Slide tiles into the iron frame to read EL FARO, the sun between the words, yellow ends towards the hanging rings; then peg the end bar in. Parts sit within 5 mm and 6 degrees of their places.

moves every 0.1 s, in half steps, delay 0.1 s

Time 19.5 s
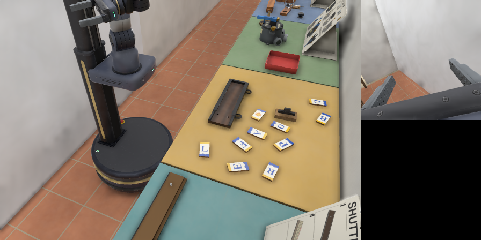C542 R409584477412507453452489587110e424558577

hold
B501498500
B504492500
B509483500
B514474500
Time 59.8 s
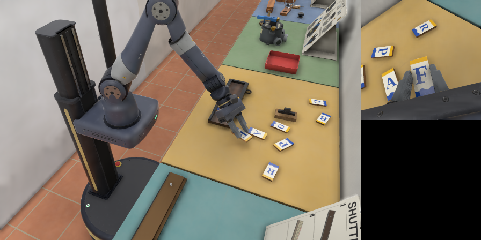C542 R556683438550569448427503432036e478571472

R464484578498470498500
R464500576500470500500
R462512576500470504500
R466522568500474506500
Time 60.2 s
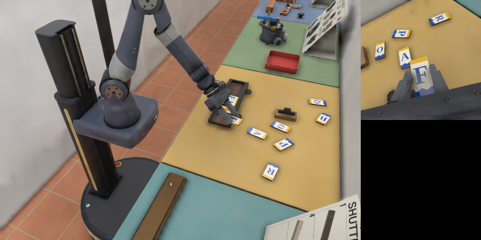C542 R548681455561568460444502417036e471567476

R470526560500476508500
R478524540502482506500
R488518522502490504500
R494510508
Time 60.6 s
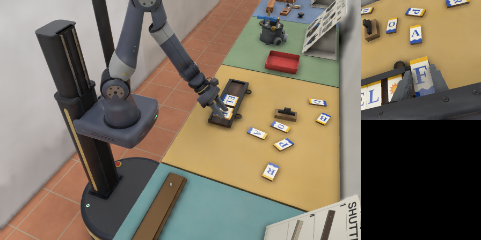C542 R542686466563571470457500410036e471567479

R498502502500500502500
R498500498
hold
R498500498
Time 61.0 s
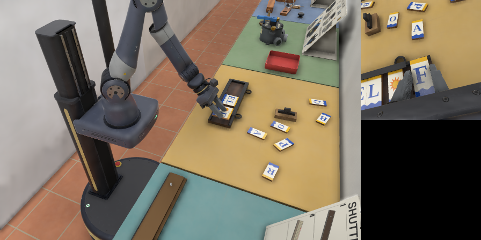C542 R542687467563572470457500410036e472567479

R502506506
R504514512500498500500
R502518512
R500518506
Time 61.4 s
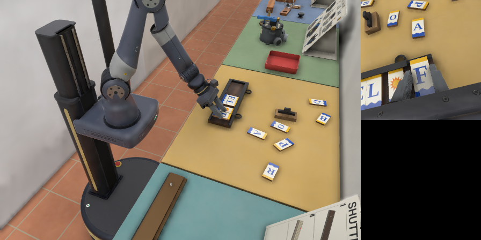C542 R543689468563572471458499409036e475569481

R500514502
R500510498500500498510
R498506498500500498508
hold
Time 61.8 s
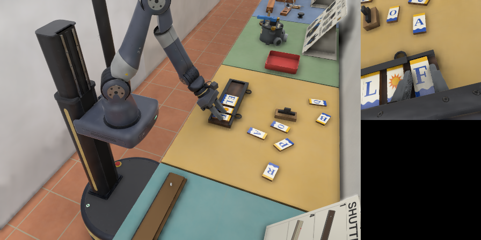C542 R543692469563572471458500409041e478571482

hold
R500498500
R504498510
R508498520
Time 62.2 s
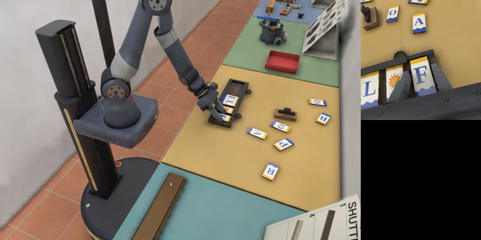C542 R543692470563572471458500409044e478571482

R512500532
R518500540
R518500540
R516498536
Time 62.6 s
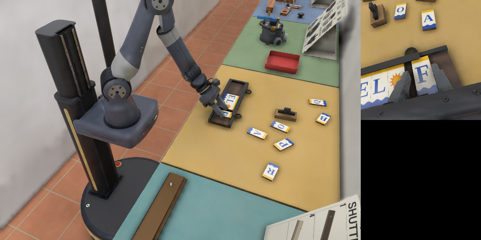C542 R547692478563572470458500409044e479572487

R512498528
R508500520
R504500510
hold
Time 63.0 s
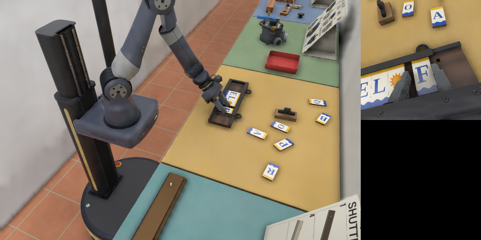C542 R549692482563572470458500409044e480573489

hold
R498498498
R498496498
R498486498
R500476494500500500516
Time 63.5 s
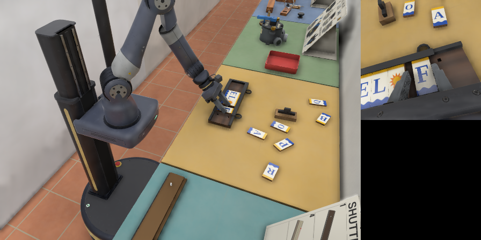C542 R549691483563572471458500409044e479572489

R508462484502502498500
R518452470502506496500
R534466450502510498500
R548484432500512498500
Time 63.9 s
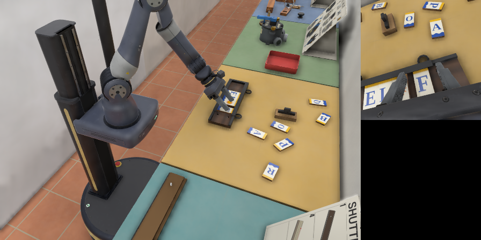C542 R553683476563571469455502411060e474569484

R554502426500512500500
R552510426500510502500
R552514426500508502500
R550516430500508500500
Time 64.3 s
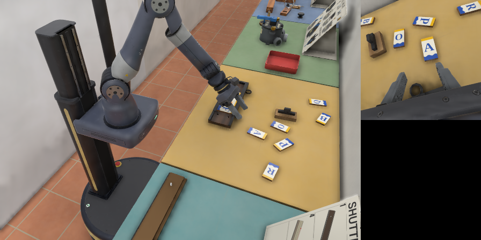C542 R565685460560572464448501415060e483573478

R546520436498508502500
R540522444498506502500
R526516462
R516510476500502500500
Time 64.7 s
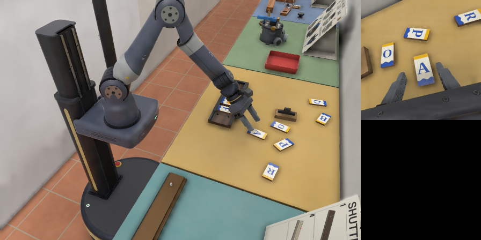C542 R574690449558572461444500417060e491579473

R506504490
hold
hold
hold
hold
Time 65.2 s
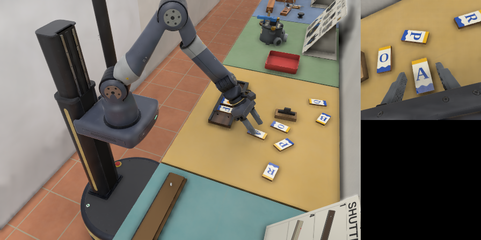C542 R575690447557572461444500417060e492580472

hold
R498498500
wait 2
R506508498
R512518496500502500500
R510524496
R506522498500502500500
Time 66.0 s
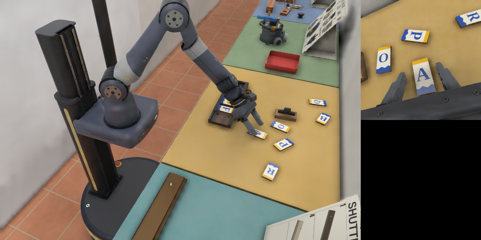C542 R577693447557572460443500418060e495583472

R502514498
R498508498
R498502498
R498500500
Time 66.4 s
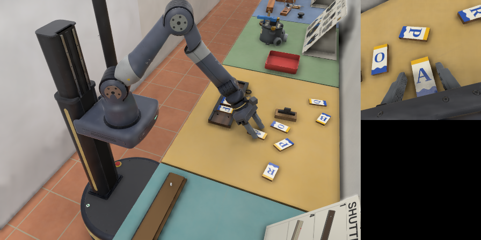C542 R578696447557572460443500418060e497584472

hold
R498498500500500498466
hold
R498498498500500500500
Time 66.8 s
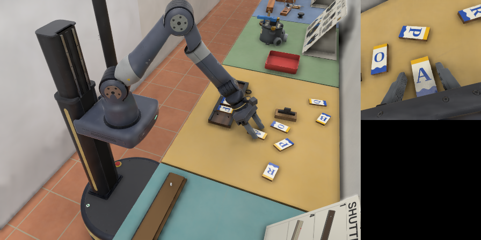C542 R578696447557572460443500418054e497584472

hold
hold
R498498500
hold
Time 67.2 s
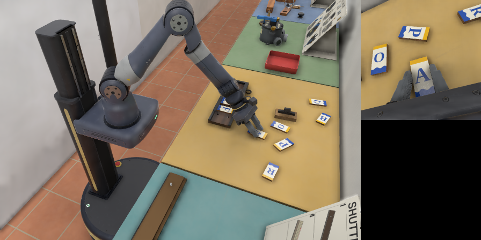C542 R578696447557572460443500418036e497584472

hold
R498488500
R496474500
R488452504500500496500
R478436510500498494500
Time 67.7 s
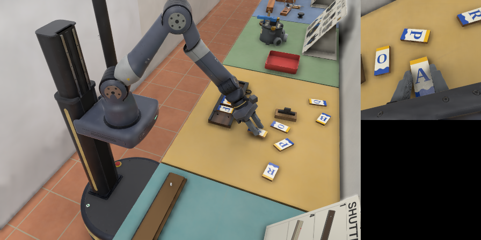C542 R577691447558571460443500418036e493581472

R458438522498496494500
R438450534498494494500
R426468540500490494500
R422484544500488498500
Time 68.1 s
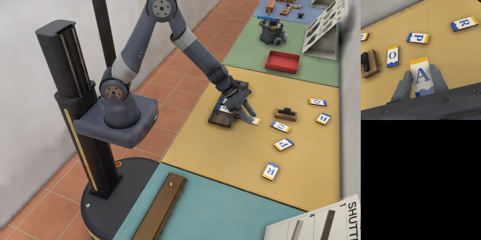C542 R565680454563568463447502415036e479571475

R422500544500488502500
R422512544500488504500
R428524540500488504500
R440528532502490506500
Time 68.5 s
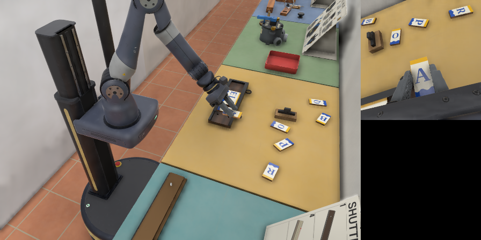C542 R548683464565569468455501411036e471567478

R458526522502492506500
R476520512500494506500
R490510504
R496502500
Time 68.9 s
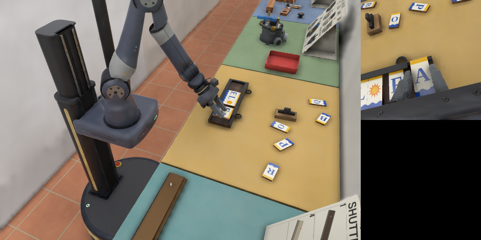C542 R542687467563572471459500409036e472567479

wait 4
R500500498
hold
R500500498
hold
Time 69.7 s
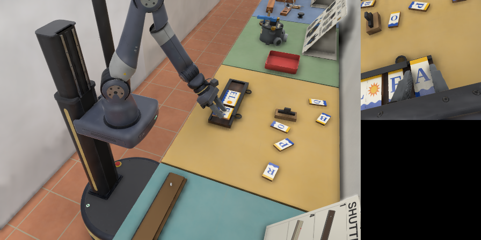C542 R543687467563572471459500409036e472567479

hold
R500506504
R500512508
R500518506
R500518504
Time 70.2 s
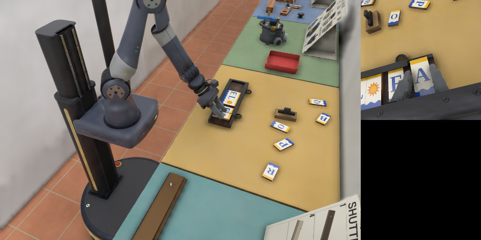C542 R543690468563572471459499409036e475569481

R500514502
R498510500500500500510
R498506498500500498508
hold
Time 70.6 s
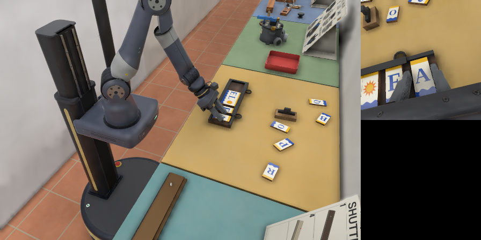C542 R543692469563572471459500409044e478571481

hold
R500498500
R504498510
R508500522
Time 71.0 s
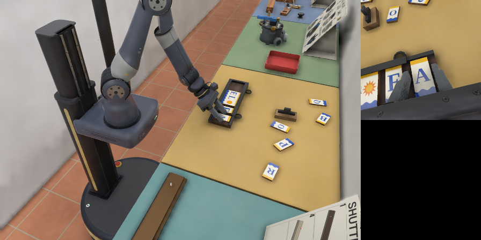C542 R543692469564572471459500409044e478571482

R512500532
R516498538
R518498540
R516498538
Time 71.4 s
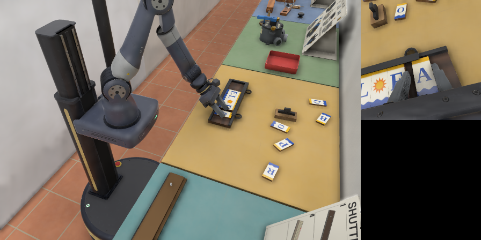C542 R547692477563572471459500409044e479572486

R512500530502500502500
R508500518
R504498508500500500500
R500498502
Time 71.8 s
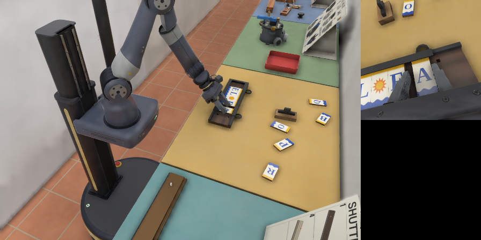C542 R549692482563572471458500409044e479573489

hold
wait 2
R498484498
R500468492500504498516
R510454464496518494500
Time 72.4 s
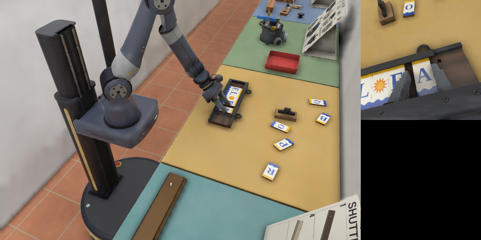C542 R549690482563572471458500409044e477571488

R522448430492534490500
R532462400488550490500
R536480382486562492500
R536492374486570496500
